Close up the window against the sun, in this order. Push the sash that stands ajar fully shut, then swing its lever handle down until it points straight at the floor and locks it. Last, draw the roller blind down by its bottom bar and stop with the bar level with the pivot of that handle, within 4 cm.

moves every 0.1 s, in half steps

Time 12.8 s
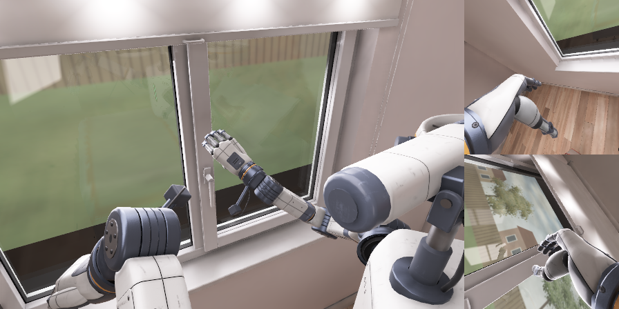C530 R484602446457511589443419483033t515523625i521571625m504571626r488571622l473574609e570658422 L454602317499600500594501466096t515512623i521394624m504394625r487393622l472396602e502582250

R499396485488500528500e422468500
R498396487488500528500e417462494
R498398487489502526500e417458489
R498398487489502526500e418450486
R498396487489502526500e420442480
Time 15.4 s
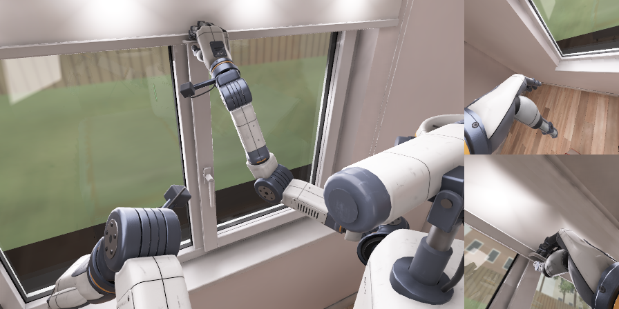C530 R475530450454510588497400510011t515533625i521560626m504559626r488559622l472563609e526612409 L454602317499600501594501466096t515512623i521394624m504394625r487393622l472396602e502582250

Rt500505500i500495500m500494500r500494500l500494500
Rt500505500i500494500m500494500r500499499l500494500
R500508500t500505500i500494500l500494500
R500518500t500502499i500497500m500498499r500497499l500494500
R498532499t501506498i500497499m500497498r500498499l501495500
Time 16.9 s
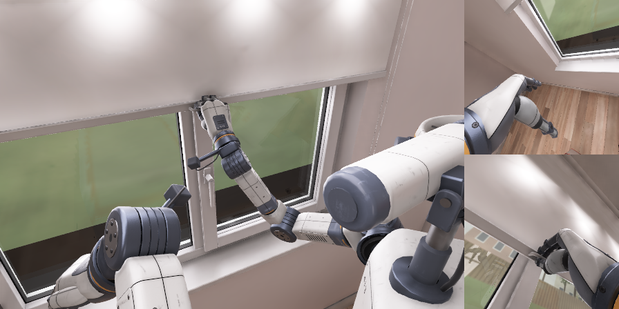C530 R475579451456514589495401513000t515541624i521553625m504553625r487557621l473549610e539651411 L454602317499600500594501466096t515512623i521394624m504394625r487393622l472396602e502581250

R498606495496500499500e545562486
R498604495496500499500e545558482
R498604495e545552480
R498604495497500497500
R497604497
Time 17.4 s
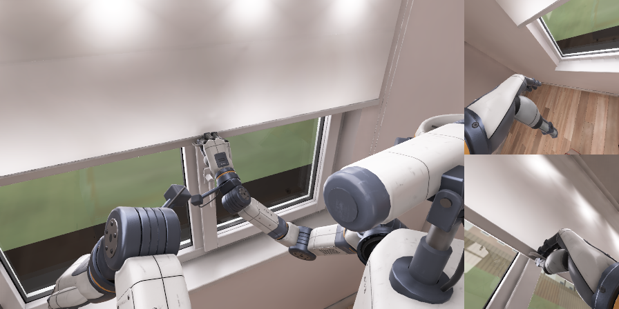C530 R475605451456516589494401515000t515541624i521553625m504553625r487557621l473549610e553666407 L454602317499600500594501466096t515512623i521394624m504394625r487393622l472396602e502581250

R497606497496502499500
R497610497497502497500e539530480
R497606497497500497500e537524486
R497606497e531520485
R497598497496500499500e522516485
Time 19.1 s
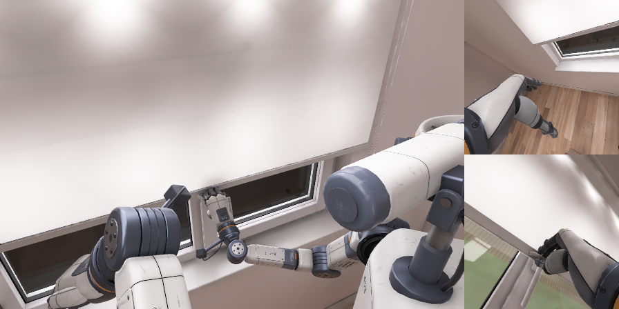C530 R475656451459521589490402519000t515539624i521554625m504553626r487558622l473549610e566676400 L454602317499600500594501466096t515512623i521394624m504394625r487393622l472396602e502581250

R501500492t500496500i500504500m500504500r500504500l500504500
R504498482t500490500i500511500m500512499r500509500l500513500
R510494472t500484500i500518499m500518498r500514500l500522500
R519492454t500487500i500517498m500517497r500510500
R525492441i500508499m500508499r500505500l500511500
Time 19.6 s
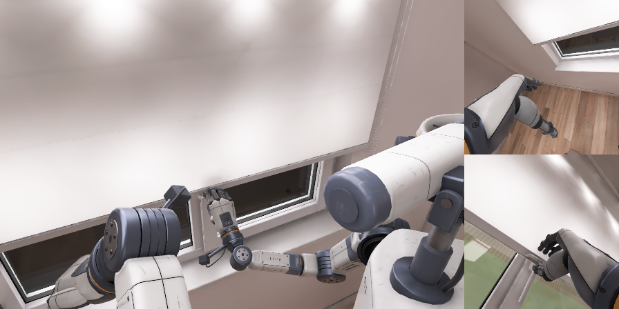C530 R479655443458521588490402519034t515524624i521573624m504574624r487571622l473571610e569678397 L454602316499600501594501466096t515512623i521394624m504394625r487393622l472396602e502581250

R529492432i500500501m500500501l500504499
R531492426
R531492430m500497501
R526492444
R518494462i500499500
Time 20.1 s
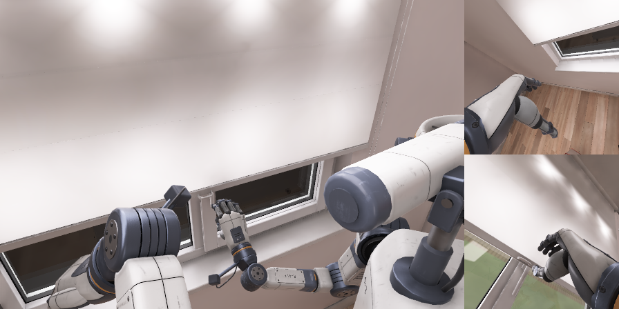C530 R487653425459521589490402519033t515523624i521571626m504571626r487571622l472573609e576682389 L454602316499600501594501466096t515512623i521394624m504394625r487393622l472396602e502581250

R508498477
R503500491
hold
hold
hold
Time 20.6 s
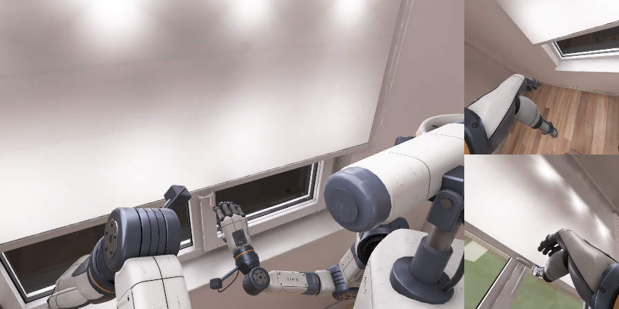C530 R488652423459521589490402519033t515523624i521571626m504571626r487571622l472573609e576682388 L454602317499600500594501466096t515512623i521394624m504394625r487393622l472396602e502581250

hold
hold
hold
hold
hold
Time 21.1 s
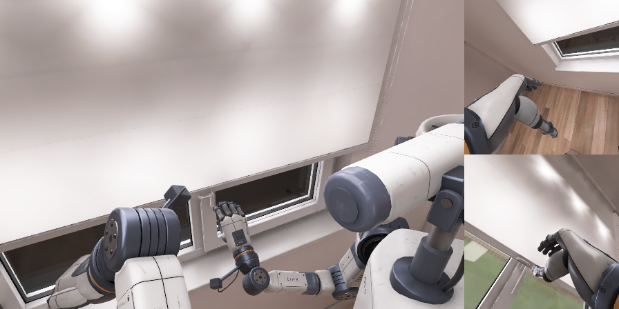C530 R488652423459521589490402519033t515523624i521571626m504571626r487571622l472573609e576682388 L454602317499600501594501466096t515512623i521394624m504394625r487393622l472396602e502581250

done
